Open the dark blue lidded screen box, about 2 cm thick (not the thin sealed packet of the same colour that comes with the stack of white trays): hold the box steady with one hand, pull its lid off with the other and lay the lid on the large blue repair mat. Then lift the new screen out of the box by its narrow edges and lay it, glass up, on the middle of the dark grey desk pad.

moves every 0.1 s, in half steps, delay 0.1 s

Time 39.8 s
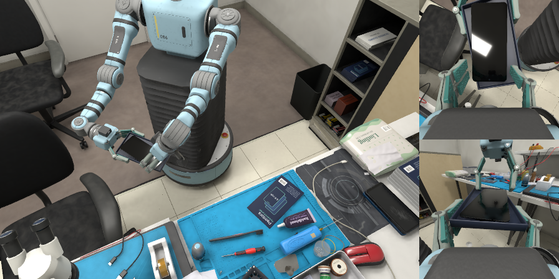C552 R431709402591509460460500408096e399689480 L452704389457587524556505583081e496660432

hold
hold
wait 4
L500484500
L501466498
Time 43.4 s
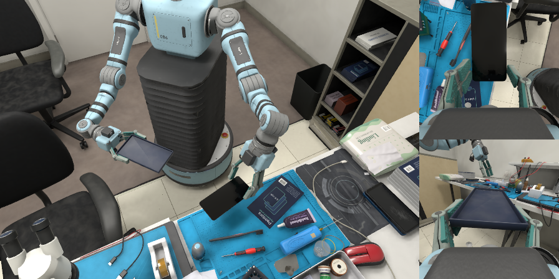C552 R432709401589501454454492411096e400691482 L531697358469589468432503574073e540666432

L596502502501462498500
L595502506501462498500
L596502509500462497500
L595502514500462497500
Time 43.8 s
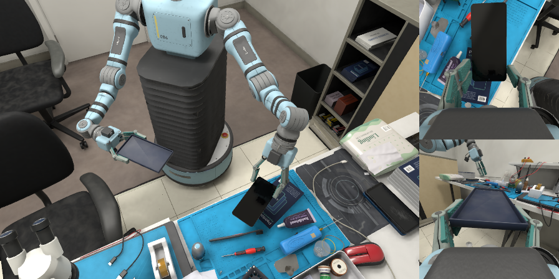C552 R432709401589501454454492411096e400691482 L551698359480590461415504552073e549666436

L594502518501462498500
L596500522501460498500
L595500526502462497500
L594500531501462496500
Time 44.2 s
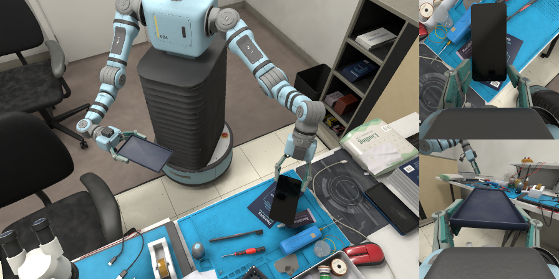C552 R432709401589501454455492411096e400691482 L568698363490590458405504530073e559667442

L592502534500462497500
L591502538501462498500
L592500541501462498500
L590500547501462498500
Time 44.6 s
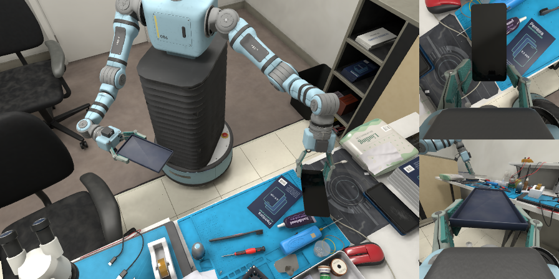C552 R432709401589501454455492411096e400691482 L589699371505590457400505500073e568666449

L587502550502462497500
L585504554502462497500
L582510551501464498500
L563530530501472498500
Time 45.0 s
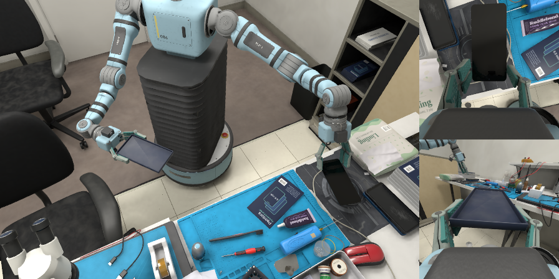C552 R432709401589501454455492411096e400691481 L605700380515590460403506477073e578663459

L542552504501484498500
L523566482501492498500
L511566476
L503552482
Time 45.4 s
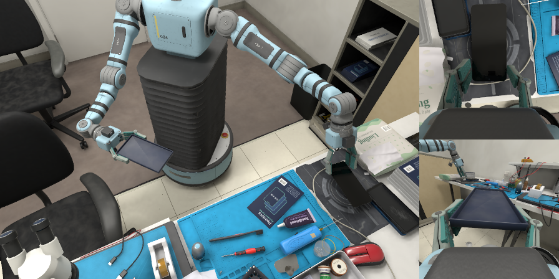C552 R432709401589501454454492411096e400692482 L611714379517591462405506469073e573665454

L499538492
L497526498
L497518498
L498510499
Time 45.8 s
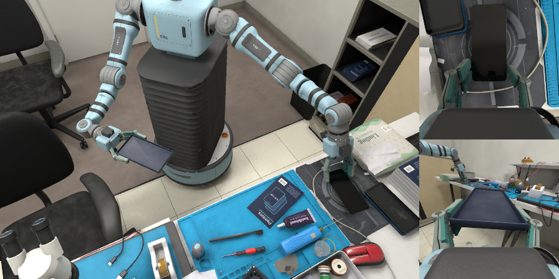C552 R432709401589501454454492411096e400691482 L611719378519591462405507469073e571668452

hold
hold
L500504500500500500513
hold
